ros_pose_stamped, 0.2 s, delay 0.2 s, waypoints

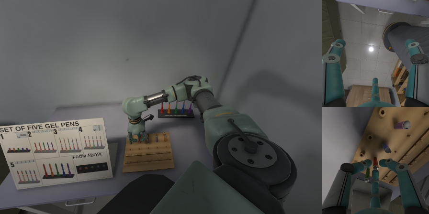R 459 -261 63, 0 0 -100, -77 64 0, 21, tips 0 -19 147, 16 10 147, -16 9 147. L 359 269 369, 0 0 -100, 0 -100 0, 142, tips 0 82 147, 71 -41 147, -71 -41 147. Base. Head -45 42. Camera 85 -59 667, 52 -52 -67, -71 -71 0
right_pose: {position: {x: 0.4594, y: -0.2605, z: 0.0630}, orientation: {x: -0.427, y: 0.904, z: 0.000, w: 0.001}}
right_gripper: {position: 0.0215}
right_thumb: {thumb_x: 0.0000, thumb_y: -0.0188, thumb_z: 0.1469}
right_index: {index_x: 0.0162, index_y: 0.0095, index_z: 0.1468}
right_middle: {middle_x: -0.0161, middle_y: 0.0093, middle_z: 0.1467}
left_pose: {position: {x: 0.3593, y: 0.2689, z: 0.3693}, orientation: {x: -1.000, y: 0.002, z: -0.001, w: 0.002}}
left_gripper: {position: 0.1421}
left_thumb: {thumb_x: 0.0000, thumb_y: 0.0820, thumb_z: 0.1466}
left_index: {index_x: 0.0711, index_y: -0.0410, index_z: 0.1465}
left_middle: {middle_x: -0.0711, middle_y: -0.0410, middle_z: 0.1465}
base: {forward: 0.0000, left: 0.0000, turn_left: 0.000}
head: {pan: -0.783, tilt: 0.734}

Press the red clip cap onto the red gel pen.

right_pose: {position: {x: 0.4596, y: -0.2609, z: 0.0606}, orientation: {x: -0.427, y: 0.904, z: -0.001, w: 0.002}}
right_gripper: {position: 0.0126}
right_thumb: {thumb_x: 0.0000, thumb_y: -0.0133, thumb_z: 0.1469}
right_index: {index_x: 0.0117, index_y: 0.0070, index_z: 0.1468}
right_middle: {middle_x: -0.0116, middle_y: 0.0068, middle_z: 0.1467}
left_pose: {position: {x: 0.3589, y: 0.2689, z: 0.3694}, orientation: {x: -1.000, y: 0.000, z: -0.002, w: 0.000}}
base: {forward: 0.0003, left: 0.0004, turn_left: 0.000}
head: {pan: -0.780, tilt: 0.735}
